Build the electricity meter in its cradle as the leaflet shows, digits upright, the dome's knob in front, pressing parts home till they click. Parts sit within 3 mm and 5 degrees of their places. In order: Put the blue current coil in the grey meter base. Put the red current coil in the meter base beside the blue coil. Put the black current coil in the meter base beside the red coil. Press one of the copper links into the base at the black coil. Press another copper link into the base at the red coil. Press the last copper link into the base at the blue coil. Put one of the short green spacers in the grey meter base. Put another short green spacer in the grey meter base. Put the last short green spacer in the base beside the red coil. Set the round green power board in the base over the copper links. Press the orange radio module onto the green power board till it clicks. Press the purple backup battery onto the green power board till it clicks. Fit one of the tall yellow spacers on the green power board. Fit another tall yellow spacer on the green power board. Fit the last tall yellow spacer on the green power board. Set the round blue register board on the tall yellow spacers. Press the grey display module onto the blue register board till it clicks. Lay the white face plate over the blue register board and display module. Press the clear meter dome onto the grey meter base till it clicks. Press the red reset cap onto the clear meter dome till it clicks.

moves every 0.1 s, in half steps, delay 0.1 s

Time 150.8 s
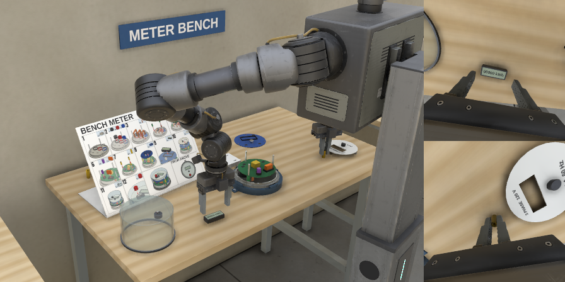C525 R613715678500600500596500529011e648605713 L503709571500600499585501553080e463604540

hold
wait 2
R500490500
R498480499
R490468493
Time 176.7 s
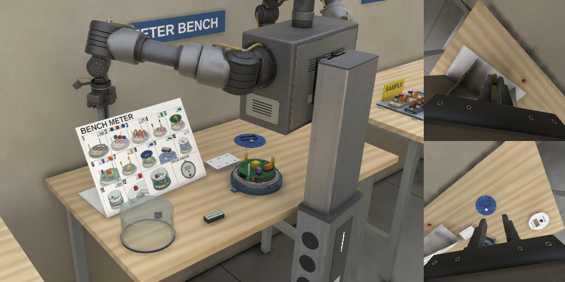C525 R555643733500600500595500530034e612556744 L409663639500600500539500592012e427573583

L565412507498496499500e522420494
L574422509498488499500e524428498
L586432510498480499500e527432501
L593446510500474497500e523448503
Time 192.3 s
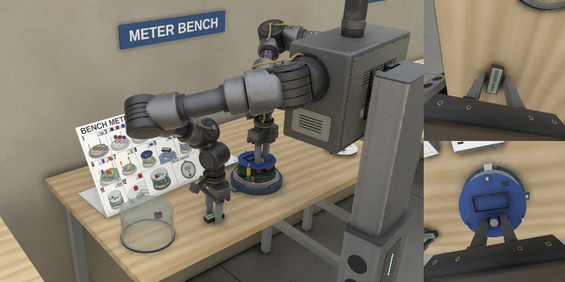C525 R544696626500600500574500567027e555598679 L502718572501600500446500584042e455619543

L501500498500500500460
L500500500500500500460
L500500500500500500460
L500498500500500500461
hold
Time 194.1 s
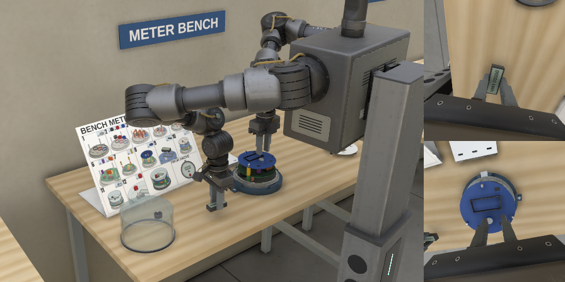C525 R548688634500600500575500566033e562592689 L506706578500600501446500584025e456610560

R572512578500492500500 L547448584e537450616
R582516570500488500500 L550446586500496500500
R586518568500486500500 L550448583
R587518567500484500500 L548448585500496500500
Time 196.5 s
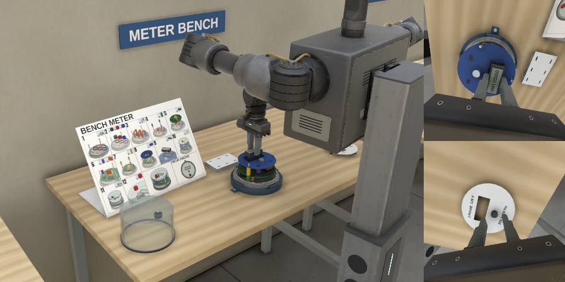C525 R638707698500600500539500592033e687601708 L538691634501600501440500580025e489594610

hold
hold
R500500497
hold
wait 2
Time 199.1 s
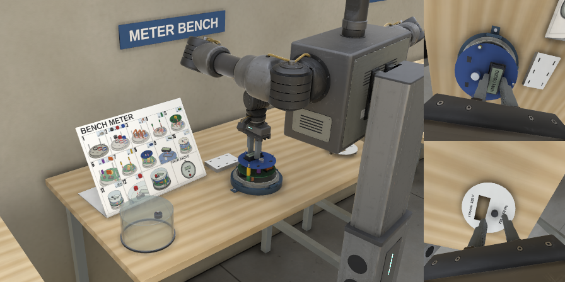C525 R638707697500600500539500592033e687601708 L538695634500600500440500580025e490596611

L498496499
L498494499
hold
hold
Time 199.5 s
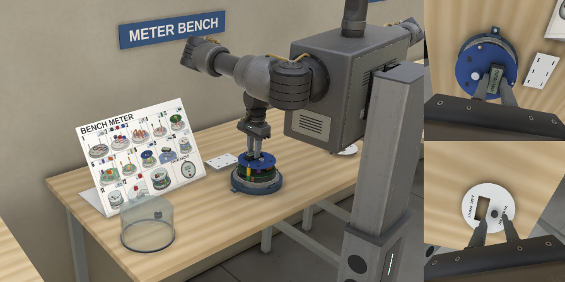C525 R638707698500600500539500592033e687601708 L538694634500600500440500580025e490596611

hold
L498504499
L500506497499500502510
L500506497
hold
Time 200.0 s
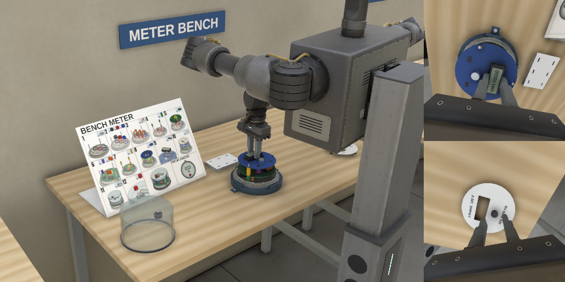C525 R638707698500600500539500592033e687601708 L538695634499600500440500580033e491596611

L500502500
L500498500
L500490500
L500480500
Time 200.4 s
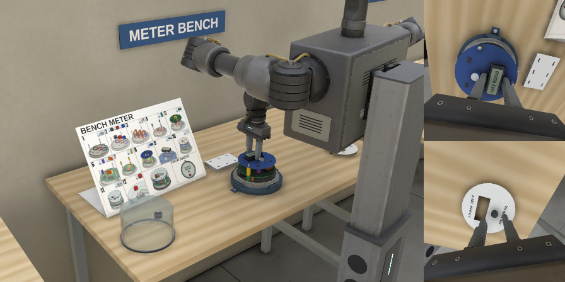C525 R638707698500600500539500592033e687601708 L538694634499600500440500580035e491596611

L500476500501500498500
L500478500
L500486500
hold
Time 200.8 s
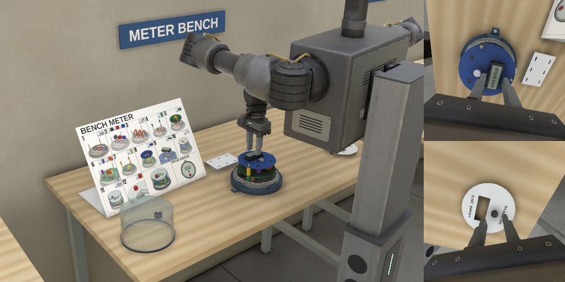C525 R638707698500600500539500592033e687601708 L538690634500600500440500580035e490593611

hold
L500500500500500500465
hold
hold
hold
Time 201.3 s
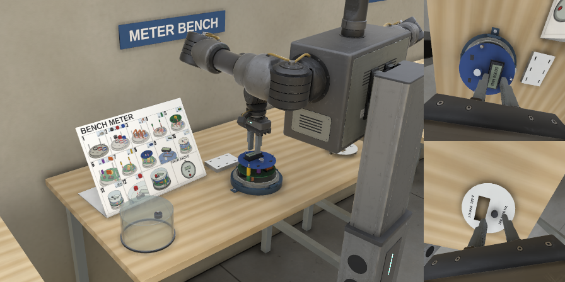C525 R638707698500600500539500592033e687601708 L538690634500600500440500580012e490593611

hold
hold
hold
hold
L500506500
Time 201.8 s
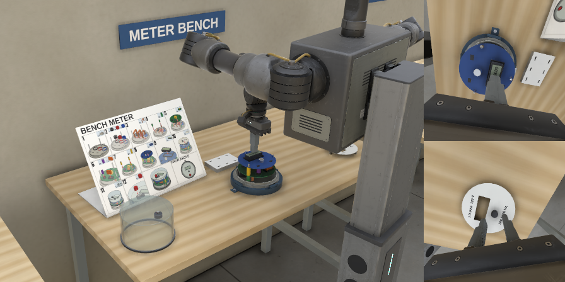C525 R638707698500600500539500592033e687601708 L538690634500600500440500580000e490593611

L500512500
L500516500
L500518500
L500518500
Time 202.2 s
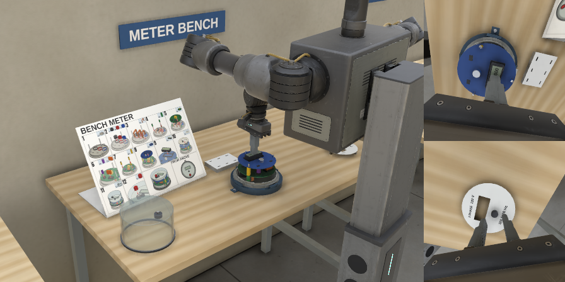C525 R638707698500600500539500592033e687601708 L538692634500600500440500580000e490595611

L498524499
L498528499
L498530499
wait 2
R496508505
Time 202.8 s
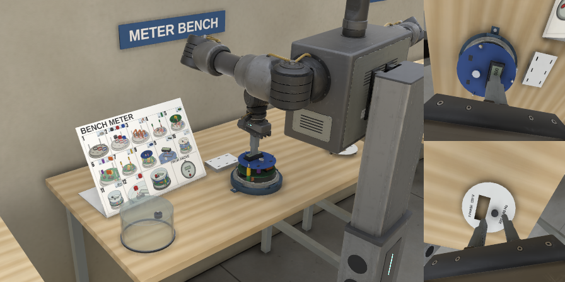C525 R638707697500600500539500592033e687601709 L538692634500600501440499580000e490595611

R495518506500498497500
R495528506
R495534506
R496528505
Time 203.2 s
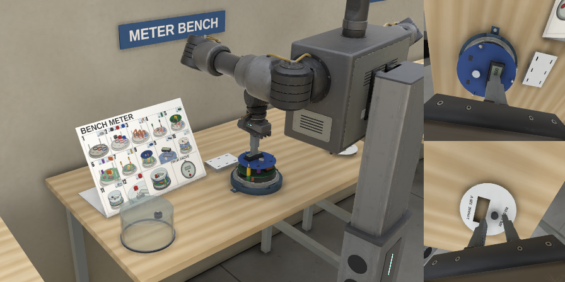C525 R638711698501600500539500592033e683603711 L538692634500600500440499580000e490595611

R498518503
R498508503
hold
hold
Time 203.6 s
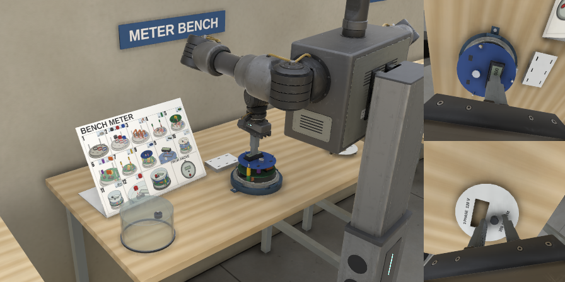C525 R638715698501600500539500592033e682604711 L538692634500600500440499580000e490595611

R498500503500502500467
hold
hold
hold
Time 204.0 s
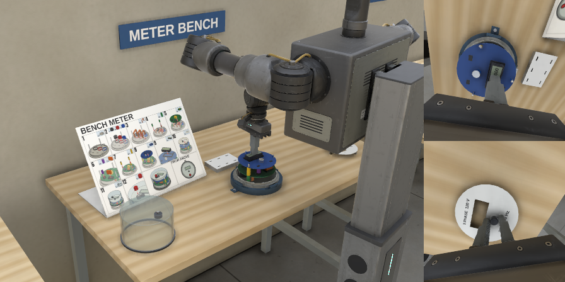C525 R638714698501600500539500592017e682604711 L538692634500600500440499580000e490595611

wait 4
R496502505
hold
hold
hold
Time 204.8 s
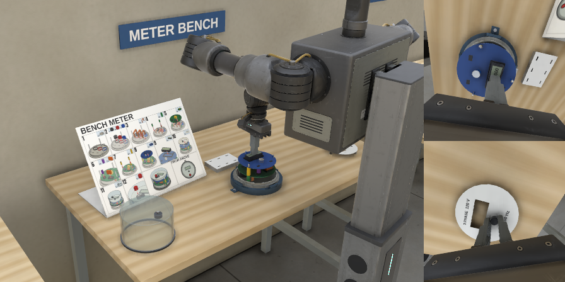C525 R638714698501600500539500592016e682604711 L538692634500600500440499580000e490595611

R498492503 L498520499
R494480501 L496508495e498500499
R480466493500504500500e502492501 L488494486e486488489
R466458479500510500500e486498509 L475480471500498500500e471478478
R445458460498518499500 L459474448
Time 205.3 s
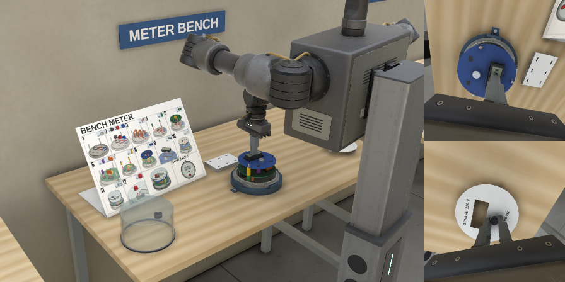C525 R635710698500600500541500591016e682603711 L537691632500600500440500580000e487593609

R423462449498524499500 L444482432500496500500
R409468441498528499500 L432492421500496500500
R407470441500530500500 L429498418500496500540
R405472440500532500500e338500537 L430498417500496500500e431492419
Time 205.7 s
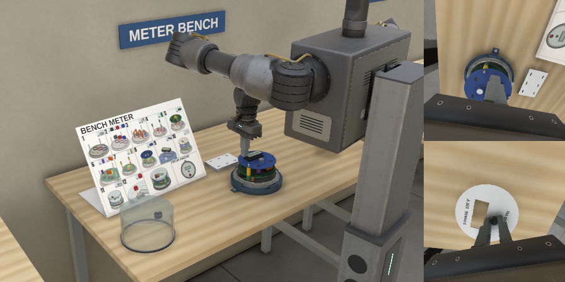C525 R619702687500600499557500582016e659605720 L525688618500600501438499578000e474590595

R406472438500532500500 L432498415498496499500e437490411
R409470438500532497500 L432498415500496500500
R407470437498532499500 L432498415500496500500
R407472434500536500500e330472476 L430498417
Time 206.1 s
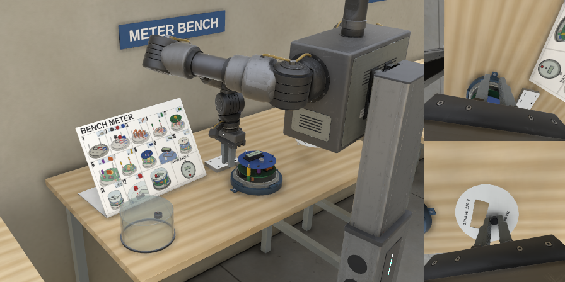C525 R599695674501600499574500567016e622602722 L510687600500600501435499576035e460589574

R410472434500542500500e333454458 L430498417500496500500
R414472432500548500500e349456447 L432496418
R413474429500552500500e368464439 L432496415497496500500e481498423
R415476427500554500500e384468434 L433496416497496500500e485496362
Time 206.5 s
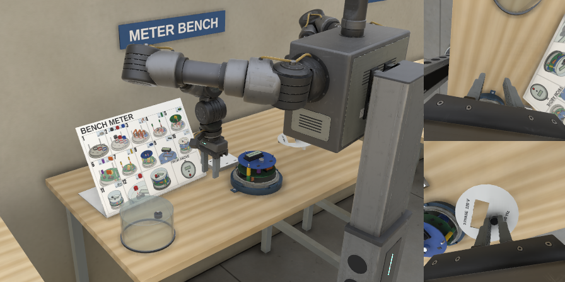C525 R580689660501600500591500541016e589594712 L495687582500600501434500575040e453587548

R410474426497556500500e399468431 L430494424501496498500e491502337
R409474425497558500500e411472429 L428496420503496500500e507506339
R414478424499558502500e419478425 L430498414500496500500e521502357
R416482426500556500500 L432498415500496500500e529502363
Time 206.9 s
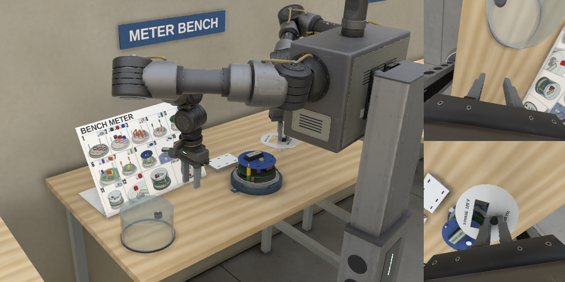C525 R562684645501600499600499502016e569587697 L481686565500600501432500573040e453588515

R419486428500554500500 L432496418500496500500e538504375
R431496439499546502500 L434496422499496502500
R450508454499534502500 L441498429
R469512474499520502500 L457498447499498502500
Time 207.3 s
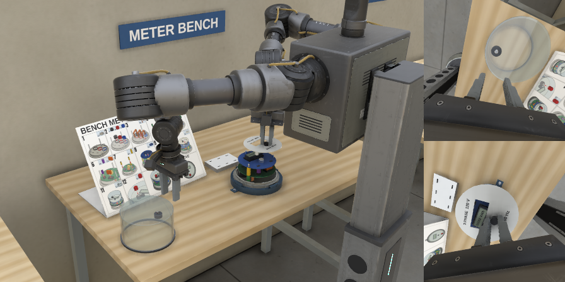C525 R546682630500600499594500466016e558587683 L467685547501600501429500571040e462590491

R487514490 L473498467
R497510500500502500500 L488498486
L497498498
hold
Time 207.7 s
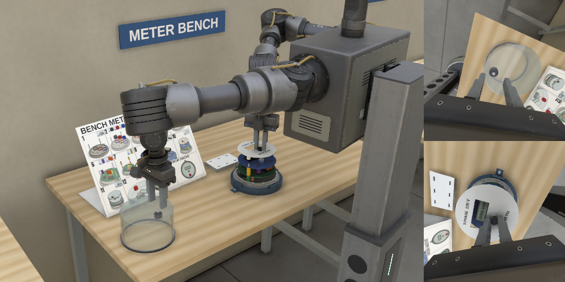C525 R543685628500600499592499460016e557589681 L462685541500600501429500570040e465591486

hold
hold
hold
R503500500
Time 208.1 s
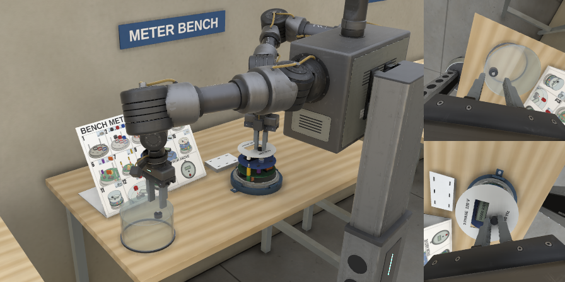C525 R543685628500600499592499460016e557589681 L461685541500600500429500570040e465591486

R504500498
hold
hold
R500498500500502500500
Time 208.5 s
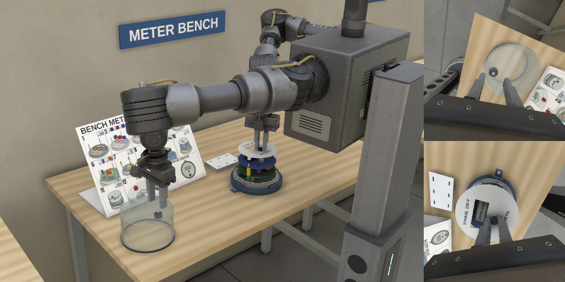C525 R543685628500600499592499460016e557589681 L461685541500600500429500570040e465591486

hold
R502500501
R503504500
R501510498 L500500500
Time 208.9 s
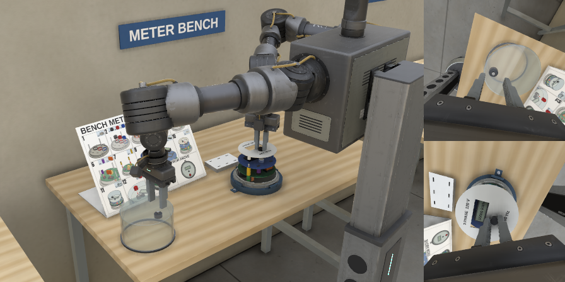C525 R543685628500600499591499460016e557589681 L461685541500600500429500570040e465591486

R501514498500502500500
R501516498
R500518500
R500518500
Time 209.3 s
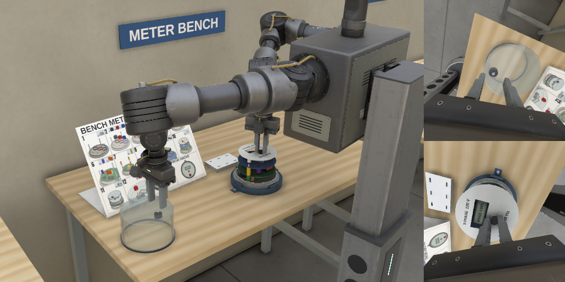C525 R543688627500600499591499459016e556592681 L461685541500600500429500570040e465591486

R500518500
R500516500
R500512500
R500506500
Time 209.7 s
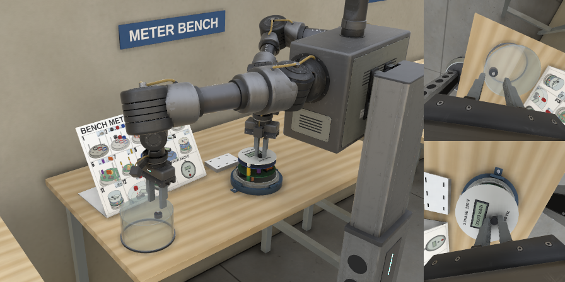C525 R543691627500600499591499459016e556595681 L461685541500600500429500570040e465591486

hold
hold
R502502501500500500510
hold
hold
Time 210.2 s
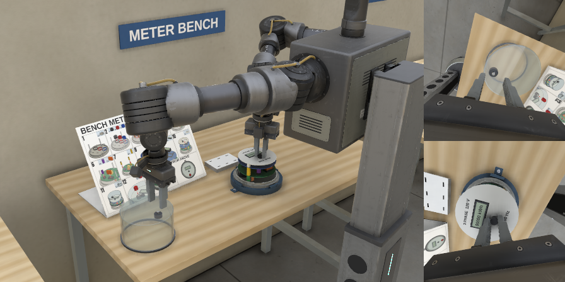C525 R543692627500600499591500459025e556595681 L461685541500600500429500570040e465591486

R500502500
L500502500
L501510498500498500500
L502520497500496500500
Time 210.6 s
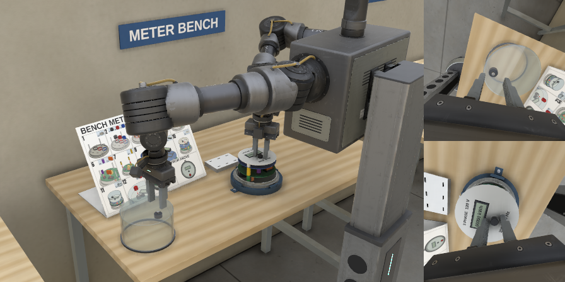C525 R543692627500600499591500459026e556596681 L461686541500600500429500570040e464591486

L502530497
L501532498500498500500
Re501500498 L502532501e496518505
L502526501e500520503
